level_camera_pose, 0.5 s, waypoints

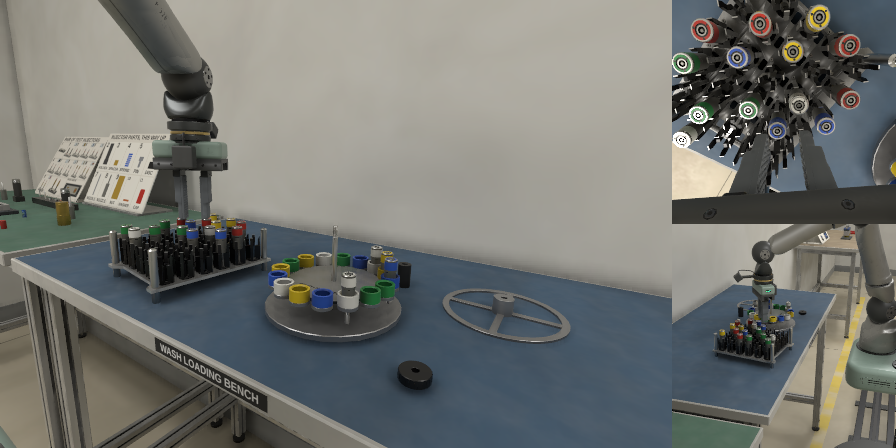R -245 114 607, 0 100 0, 100 0 6, 27. Camera 243, 1 21 98, 100 -3 0
R439529402500600500600500506027

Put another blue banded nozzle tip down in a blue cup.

R437532402500600500600500506027
